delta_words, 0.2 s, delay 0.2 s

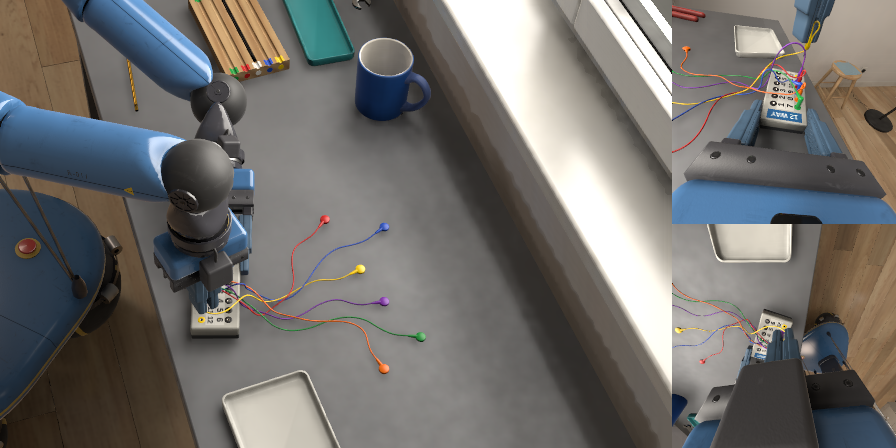R -93 1113 735, -1 100 -1, -84 -1 -54, 4. L -86 1184 833, 4 39 -92, -100 0 -4, 60. Camera 1205, 5 79 61, 100 -6 0

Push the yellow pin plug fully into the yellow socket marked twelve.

R right 1 down 32 near 1 tipaway 0 close 4 L left 1 down 9 away 1 tipaway 2 close 10
